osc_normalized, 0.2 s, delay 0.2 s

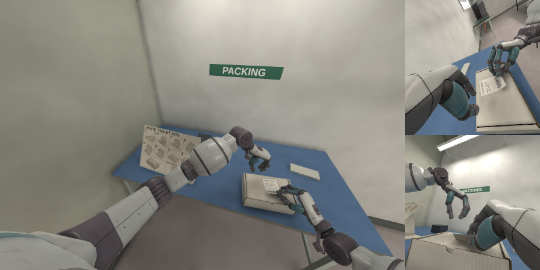R 617 -248 906, 53 69 -49, 65 4 76, 0, tips 22 48 153, 30 63 154, 6 68 154. L 698 -124 965, 2 -4 -100, -40 92 -5, 24, tips 21 -36 153, 30 -80 154, 6 -81 154. Base. Head 17 36. Camera 132 25 1551, 78 23 -58, 29 -96 0

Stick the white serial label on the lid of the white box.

[-0.001, 0.005, -0.002, 0.000, 0.000, -0.019, 1.00, 0.000, 0.000, 0.000, 0.000, 0.000, 0.000, 0.000, 0.000, 0.000, 0.016, -0.128, -0.049, 0.000, 0.000, -0.064, 0.60, 0.000, 0.000, 0.000, 0.000, 0.000, 0.000, 0.000, 0.000, 0.000, 0.000, 0.000, 0.000, 0.000, 0.000]
